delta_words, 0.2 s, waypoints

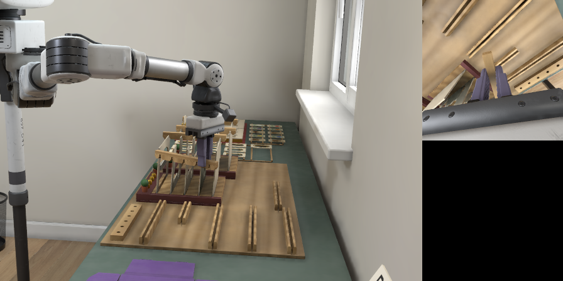R -5 363 1395, 0 100 0, -55 0 -84, 13. Base. Camera 526, 1 22 98, 100 -3 0

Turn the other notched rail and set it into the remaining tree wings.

R right 5 up 25 away 50 ccw 17 close 13 B500500500
